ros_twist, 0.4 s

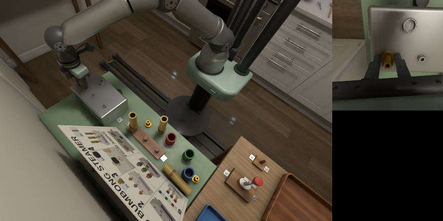R 630 -289 107, 0 0 -100, -12 99 0, 30. Camera 759 230 713, -42 -26 -87, -68 73 11

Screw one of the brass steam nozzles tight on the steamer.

twist: {linear: {x: 0.000, y: 0.000, z: -0.001}, angular: {x: 0.00, y: 0.00, z: -2.17}}
gripper: {position: 0.024}
